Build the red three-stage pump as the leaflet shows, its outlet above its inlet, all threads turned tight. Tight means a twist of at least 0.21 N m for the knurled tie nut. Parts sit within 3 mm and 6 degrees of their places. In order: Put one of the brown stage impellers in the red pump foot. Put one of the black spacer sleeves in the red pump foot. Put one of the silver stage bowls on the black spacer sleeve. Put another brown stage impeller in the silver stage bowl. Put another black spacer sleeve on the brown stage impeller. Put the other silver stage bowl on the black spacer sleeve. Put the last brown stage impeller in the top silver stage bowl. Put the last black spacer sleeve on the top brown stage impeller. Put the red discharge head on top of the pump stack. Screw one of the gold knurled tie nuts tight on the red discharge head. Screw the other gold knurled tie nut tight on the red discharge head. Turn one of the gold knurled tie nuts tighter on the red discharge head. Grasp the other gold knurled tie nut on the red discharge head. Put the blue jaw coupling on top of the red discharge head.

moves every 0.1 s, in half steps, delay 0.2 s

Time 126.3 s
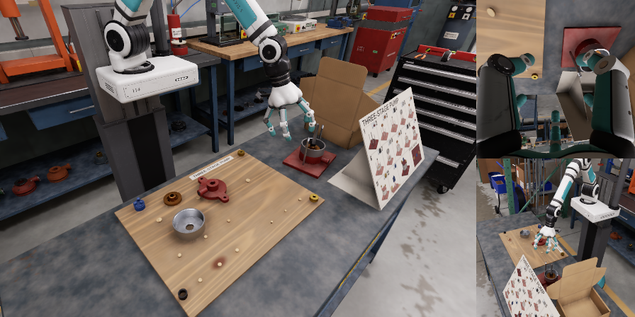C536 R545602436534593487594465499117t500434647i563480647m539553647r460555647l436479647e453474471

R420518436495502507500
R420518436496502509500
R420518436499502513500
R420518436499502513500
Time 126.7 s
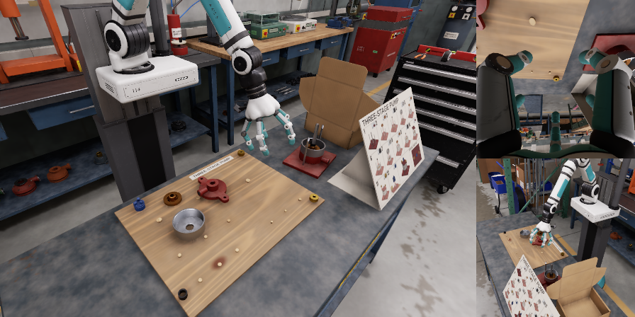C536 R527607422533592482594466500123t500431647i566479647m540556647r459557647l434478647e447472466

R419520434498502511500
R418520437498502509500
R418518437498502509500
R420518436498502509500
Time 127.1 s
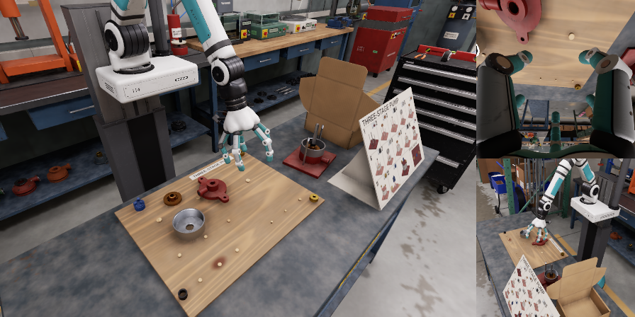C536 R509612407525595480597474499123t500431647i566479647m540556647r459557647l434478647e443472459

R420518436495502507500
R420518436495502507500
R420520436497502507500
R422518436497502507500
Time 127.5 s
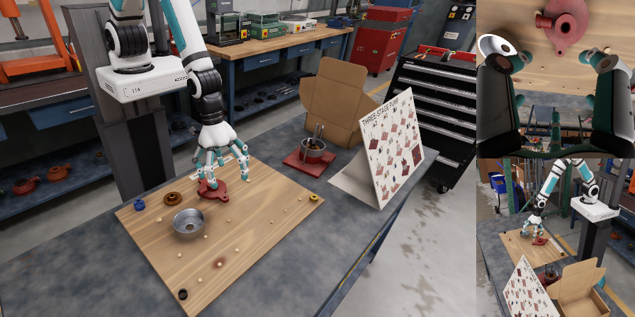C536 R491616393520596479598479498123t500431647i566479647m540556647r459557647l434478647e439474452

R425516439497502507500
R433514450
R453510464499500504500
R471506480501500506500
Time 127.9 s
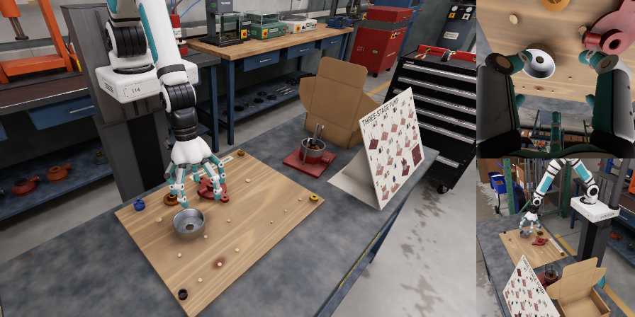C536 R474621379515596477599484497123t500431647i566479647m540556647r459557647l434478647e434477443

R488502492
hold
hold
hold
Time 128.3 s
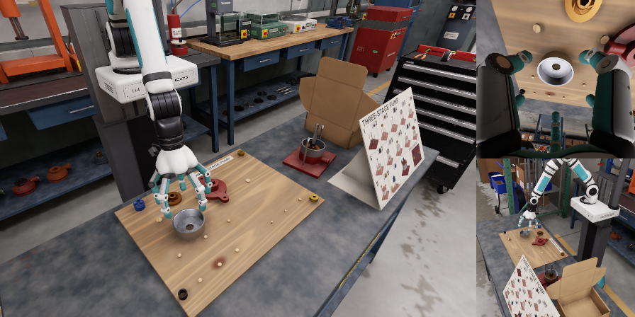C536 R467623374512597478599487497123t500431647i566479647m540556647r459557647l434478647e432478440

hold
hold
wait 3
R502510498505500503500t500505500i498500500m499498500r501498500l502501500
R504526491512500506500t500507500i496501500m497497500r502497500l504502500
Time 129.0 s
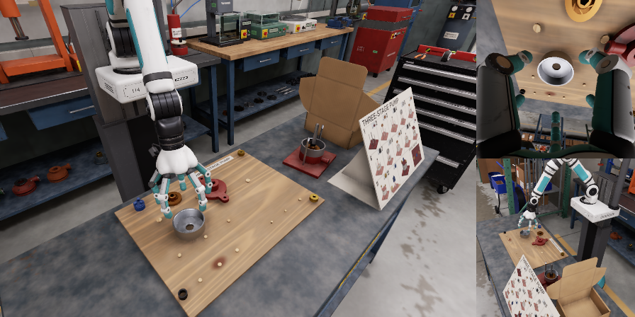C536 R467623374512597478599487497123t500431647i566479647m540556647r459557647l434478647e432478440

R505540487519500510500m497497500l504502500
R506546482524500513500t500502500i496501500m497496500r502497500l504501500
R505550485521500512500i496501500m498496500r502497500l504501500
R504548489516500509500i496501500m498496500r502497500l505501500
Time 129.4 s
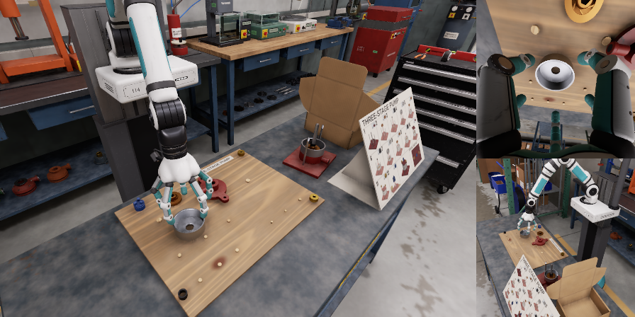C536 R468628372507599486600492496115t500437647i563480647m538553647r460555647l437480647e435484434

R501538496512500506500t500501500i496501500m497496500r502497500l505501500
R500526500t500502500i496502500m497496500r502497500l505502500
Rt500503500i496502500m497496500r502497500l505502500
R498502502t500503500i496502500m497496500r503497500l505502500
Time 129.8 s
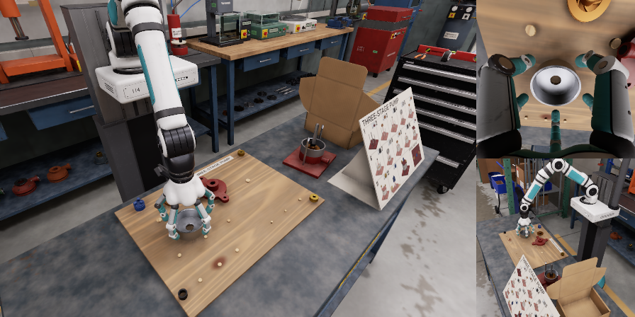C536 R469639370500600500600500496109t500437647i559481647m536549647r463551647l442481647e439496426

Rt500504500i495501500m497496500r503497500l505502500
Rt500505500i495501500m497496500r503496500l505502500
Rt500505500i495501500m497496500r502496500l505502500
Rt500505500i495502500m497496500r503496500l505501500
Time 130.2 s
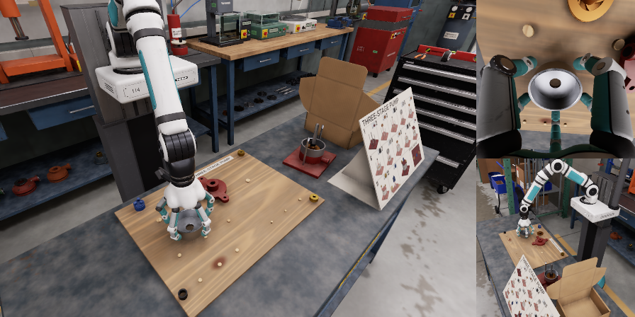C536 R469640370500600500600500496099t500441647i554483647m532544647r466548647l448483647e439497425

Rt500505500i495502500m497496500r503496500l500500499
Rt500505500i495502500m500500499r503496500l499500500
Rt500505500i500500499r503496500
Rt500501500i498501500m499498500r501498500l502501500
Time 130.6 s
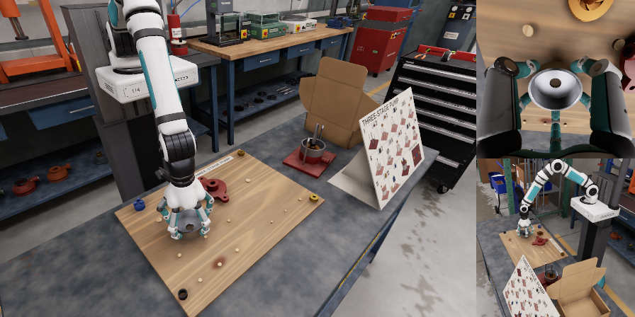C536 R469640370500600500600500496089t500447647i549484647m530541647r469543647l450484647e439497425

Rt500507499i489504498m492489498r506491498l511503498
Rt500513497i480507495m487482495r512483495l520506496
R498494500t500518496i475508493m484478493r516479493l524508494
R500474502m485479493
R506448507
R527432527492500494500
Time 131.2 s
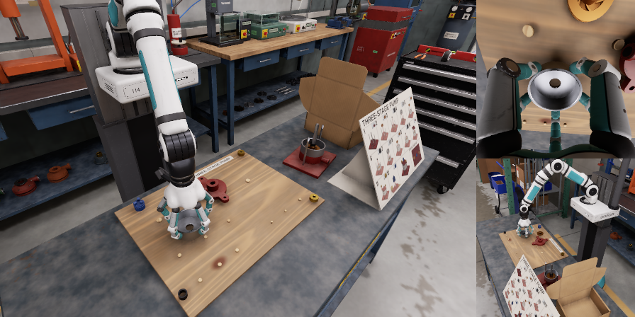C536 R469640370500600500600500496084t500450647i546485647m529540646r470541647l451484646e439497425

R550428546483500489500
R563438561478500485500
R571452566477498481500
R573462567481498480500
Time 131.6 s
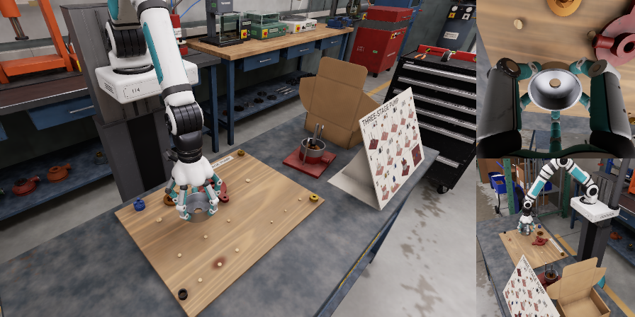C536 R477626377506599491600494496084t500450647i546485647m529540646r470541647l451484646e439486434

R573468567488500482500
R573470569494500485500
R575470569497498488500
R575470567500498490500
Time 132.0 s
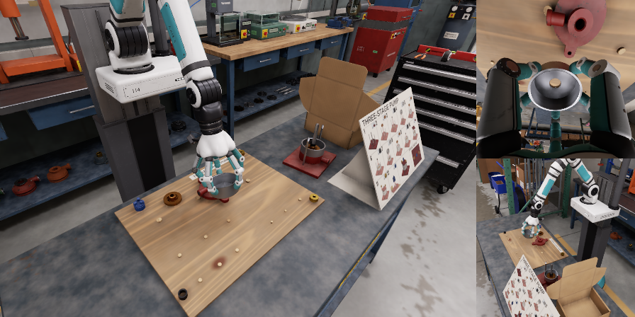C536 R494619391519596479598480498084t500450647i546485647m529540646r470541647l451484646e441477448

R575472567502498491500
R575470567504498491500
R575470567504496491500
R573470567504496491500
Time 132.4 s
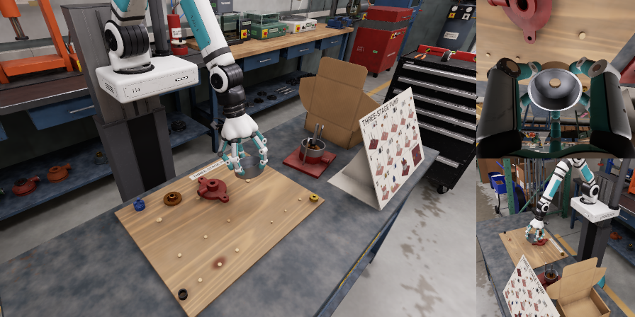C536 R512614406526594479596473499084t500450647i546485647m529540646r470541647l451484646e445475457

R575470567504498489500
R575470567502498489500
R573472567502498489500
R573470567505498493500
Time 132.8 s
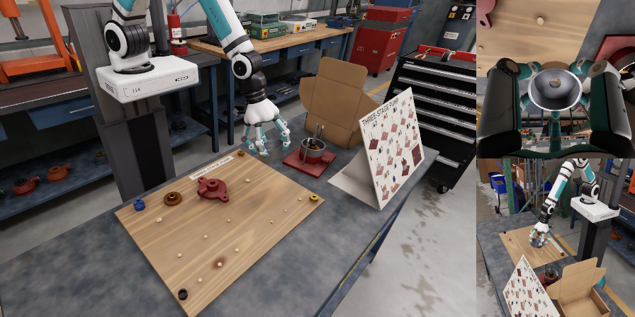C536 R530608421533593482594467500084t500450647i546485647m529540646r470541647l451484646e449474465

R575470567508498498500
R577470566512498508500
R577470566514498517500
R576470565514498525500
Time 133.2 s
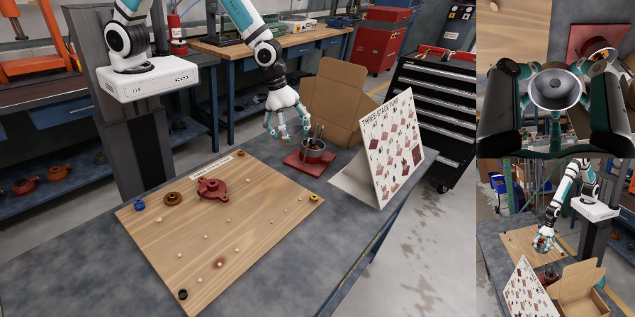C536 R547603436535593486594465500084t500450647i546485647m529540646r470541647l451484646e454475471

R576470563513498528500
R571474558510500526500
R564480553508500527500
R549490542505498521500
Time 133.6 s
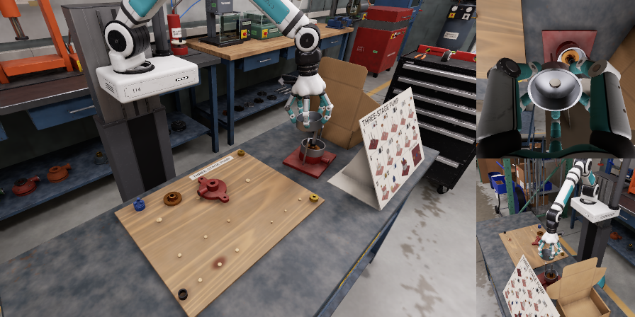C536 R565598451515599496599485498084t500450647i546485647m529540646r470541647l451484646e466484474

R531500528503498514500
R513500513501500506500
hold
hold
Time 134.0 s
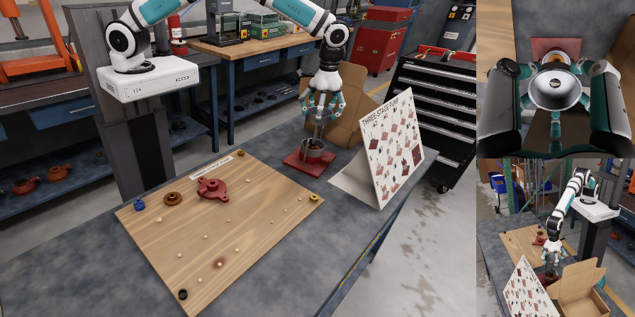C536 R574598459500600500600500498084t500450647i546485647m529540646r470541647l451484646e479499477

hold
R498494500
hold
hold
hold
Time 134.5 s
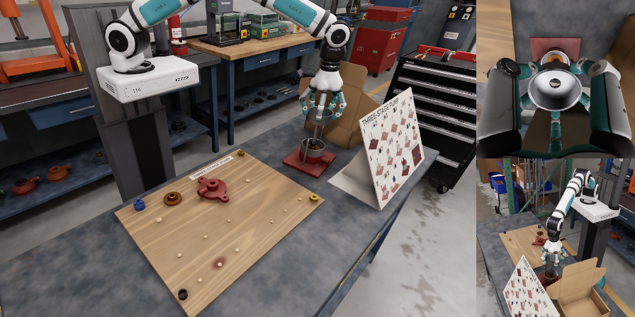C536 R575598459500600500600500498084t500450647i546485647m529540646r470541647l451484646e479500477

Rt500517496r516481494l523509494
hold
R496492499
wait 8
R496504499
R496516499502500502500t500517495i477509493m485480494r515481493l523508494
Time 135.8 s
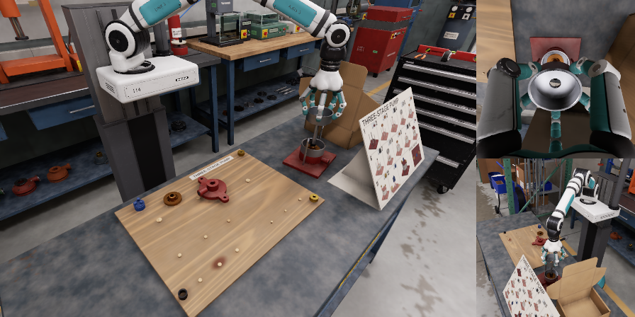C536 R574597459500600500600500498084t500450647i546485647m529540646r471541647l451485646e479500477

R496524501
R498528500
R496538501
R496550499
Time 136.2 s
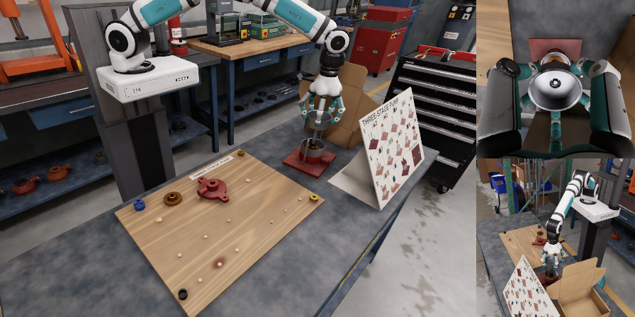C536 R574603459499600501600501498084t500451646i547485647m529540647r471541647l452485646e480502476

R496558499
R498558500
R496546501
R496534501
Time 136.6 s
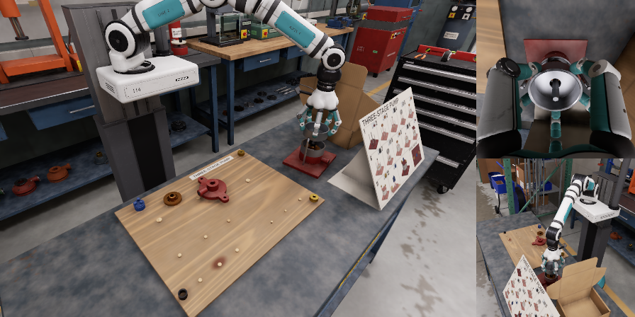C536 R574615459499600501600501498084t500451646i547485647m529540647r471542647l451485646e483508476

R496522501
R496512501
hold
R496498499
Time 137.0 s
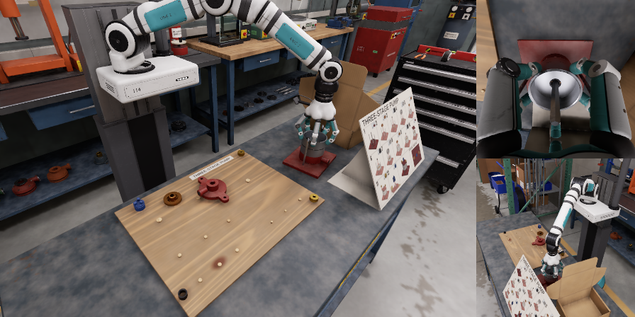C536 R574623459499600501600501498084t500451646i547485646m529540647r471542647l451485646e485513475

hold
hold
R498500500500502500500t500508499i488504498m492489498r508490498l512504498
Rt500499500i499500500m500500501r500499500l501500500
R496500501i501500500m500501500r500501500l499500500
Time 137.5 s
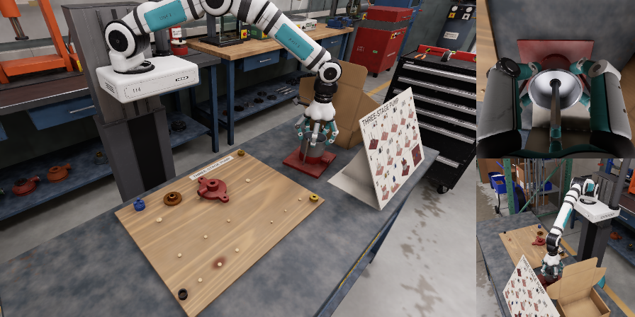C536 R574624459500600500600500498084t500451646i547485646m529540647r471542646l452485646e485513475

hold
Rt500500499m500500499r500501500
Rt500499500i501500500m501500500l499500500
Rt500495500i505498500m503504500r497503500l496498500
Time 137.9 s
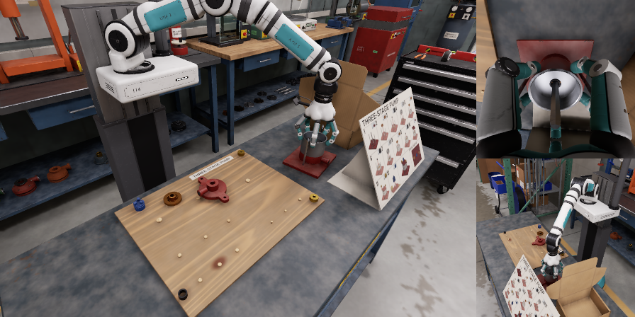C536 R574624459500600500600500497088t500449646i549485647m530542647r470543647l450484646e485513475

Rt500494501i508497500m504506500r496505500l494497500
Ri505498500m503504500r496503500l496498500
R498490500t500503500i496501500m498497500r501497500l503501500
R498470500t500508500i491503500m495493500r505493500l508502500
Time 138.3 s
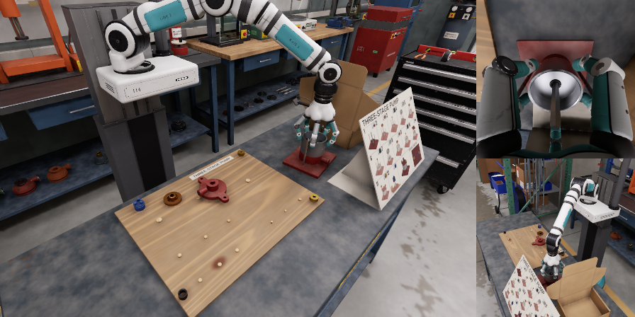C536 R574624459500600500600500497098t500444647i554483647m533546647r467547647l445482646e485513475

R496446501t500511500i489504500m493491500r507491500l511503500
R496424499t500511500i489503500m493491500r507490500l511504500
R493414497t500511500i489503500m493490500r507490500l511504500
R477416491t500511500i489503500m493490500r507490500l511504500
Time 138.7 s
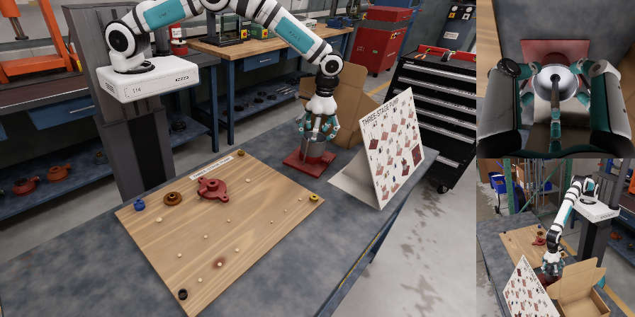C536 R574616459500600500600500497081t500452647i545486647m529539647r471540647l453485647e484510476

R457428481500502498500t500511500i490503500m493491500r507491500l511503500
R436458470498502492500t500505500i494502500m497496500r503496500l505501500
R420488463497500486500t500504500i496501500m497496500r503496500l505501500
R412504459493500479500t500505498i493503497m495493497r504494497l507502497
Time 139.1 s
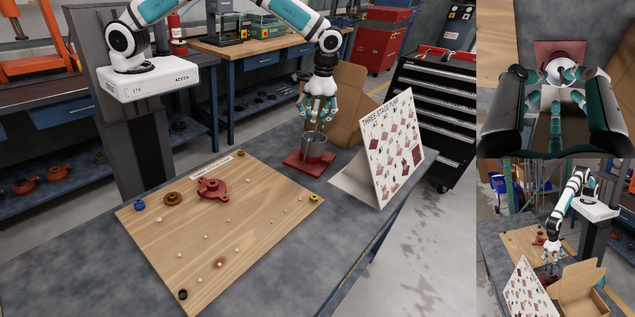C536 R568600456502600500600498496053t500466647i533489647m520528647r479529647l466489647e477497476

R408512457490500474500t500501500i499501500m499499500r500499500l500501500
R402518459490500474500t500501500i498501500m499498500r501499500l501501500
R400522457488500474500t500498501i502499501m502502501r499501501l499500501
R399524455489500480500
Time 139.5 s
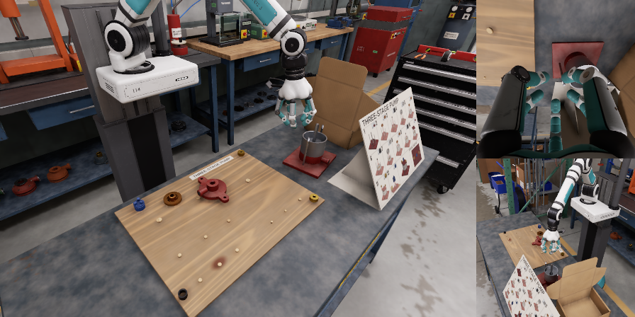C536 R549602447519598494598481497045t500469646i529491646m517524646r482525646l470490646e461480474

R401526455491500490500t500499500m501501500
R403526454493502497500
R403524454495502505500
R403522454498502511500
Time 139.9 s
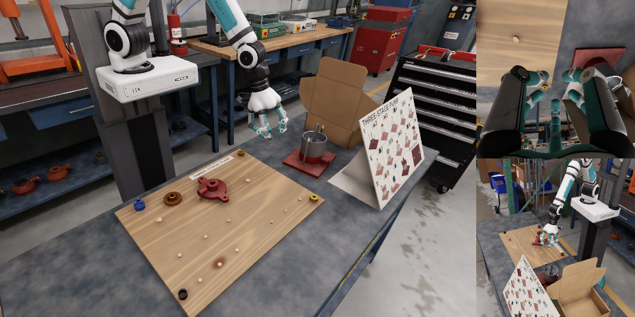C536 R528607437531594487595468499047t500468647i530490647m519525647r481525646l470490646e449471472

R405522454499502513500
R405524454499502515500
R405524454501500514500
R403524454501500512500
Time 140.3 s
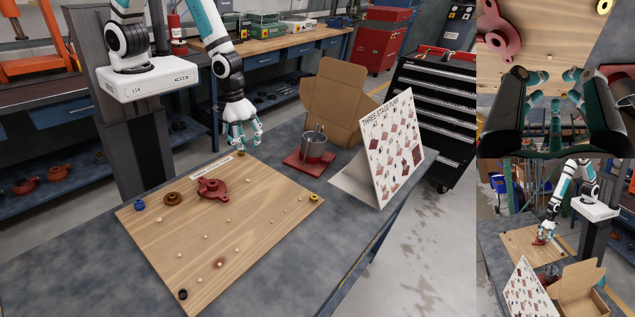C536 R507613427524596485597475498047t500468646i530490647m519525646r481525646l470490646e443469467

R403524454501502512500
R405524454503502512500
R405524454505502511500
R405524454502500510500
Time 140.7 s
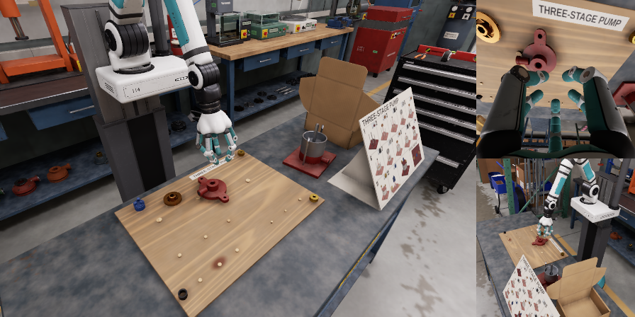C536 R486619417515598487599484497047t500468646i530490647m519525646r481525646l470490646e438469461

R403524454500500508500
R406522456502502508500
R410522457502502508500
R426518464504500507500
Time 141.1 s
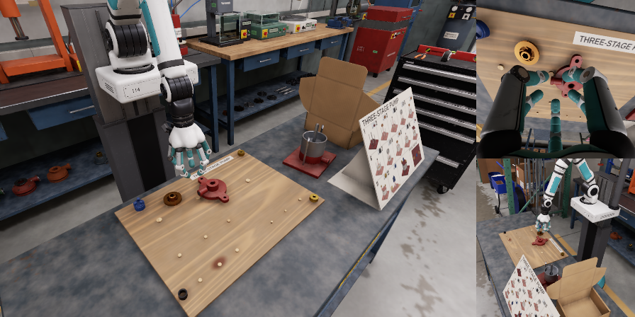C536 R465625407509599489600491497047t500468646i530490647m519525646r481525646l470490646e433471452

R447512475506500507500
R470506486505500505500
R488502494
hold
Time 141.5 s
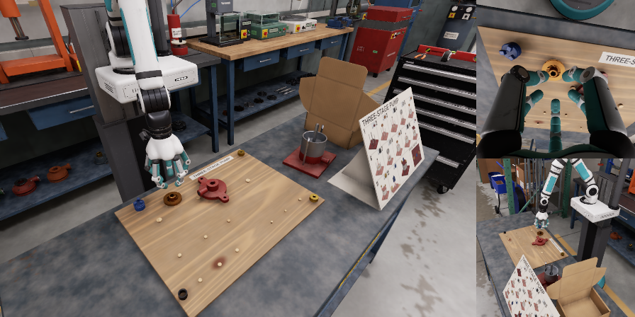C536 R450628400504600493600496496047t500468646i530490647m519525646r481525646l470490646e428474444

hold
hold
hold
hold
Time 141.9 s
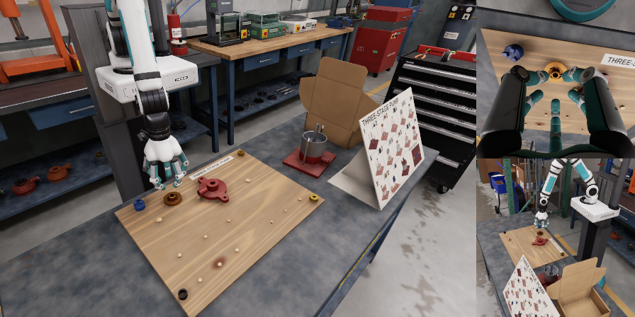C536 R450629400503600494600496496047t500468646i530490647m519525646r481525646l470490646e428474443

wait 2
R500510500500506500500t500502500i498501500m499499500r501499500l501500500
R500520500502514502500t500505500i495502500m497496500r503497500l504501500
R502530498507518503500
R501536496507522503500t500505500i495501500m497496500r503496500l504501500
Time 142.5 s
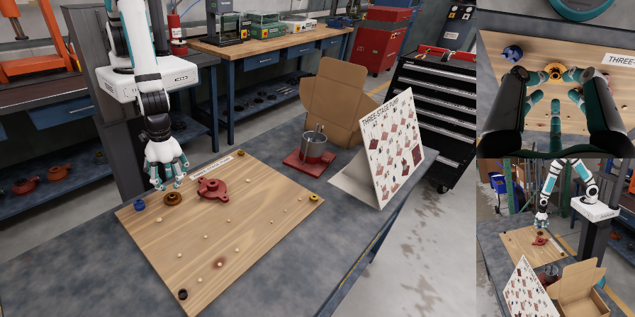C536 R450630400503600494600497493045t500469646i529491647m518525646r482525646l470491646e428475443

R499542496507520503500t500505500i495501500m497496500r502496500l504501500
R500542498504514501500t500505500i495502500m497496500r502496500l504501500
R500534498502508500500t500505500i495502500m497496500r503496500l504501500
R498522500t500505500i495502500m497496500r503496500l504501500
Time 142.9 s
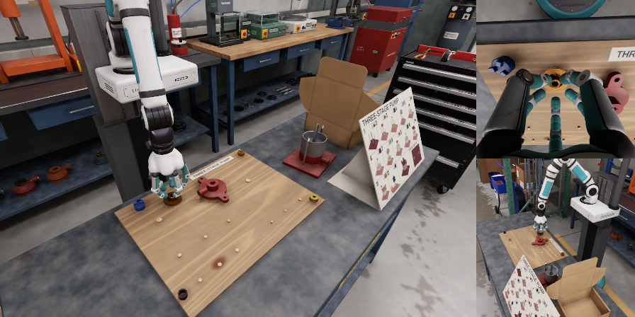C536 R451639399500600499598500478033t500476647i523492647m515520647r485521646l475492646e432481436

R498510500t500505500i495502500m497496500r503496500l504501500
R498502500500500500500t500505500i494502500m497496500r503496500l504502500
Rt500505500i495502500m497496500r503496500l504502500
Rt500501500i495502500m497496500r501500500l504502500
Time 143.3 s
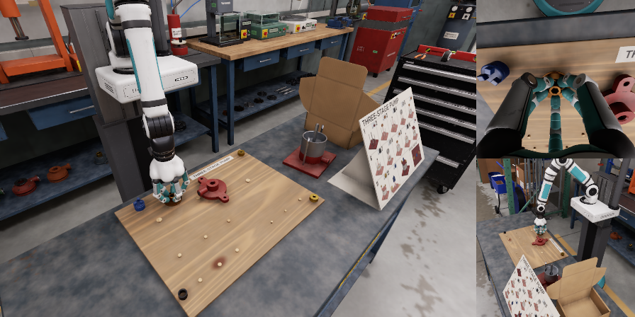C536 R451643399500600500597500476022t500482647i517495647m511515647r488516647l480493646e434486432

Rt500501499i498500499m499499499r501498499l501500500
R498502502t500506496i492502495m495493495r506492495l507502496
Rt500511494i486504491m492488491r510486491l514504492
Rt500514493i482506489m489485489r512483489l518506489
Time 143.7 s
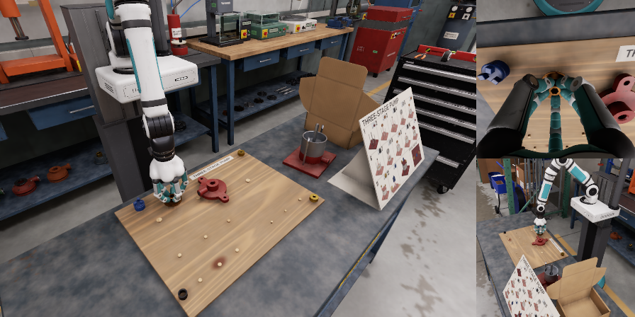C536 R451643398500600500597500476019t500483647i514495647m510514647r488516647l481494647e434486432

Rr512484489
hold
R498496502r511484489l517505490
R500476502
R507452505498498500500
R531438520491494496500
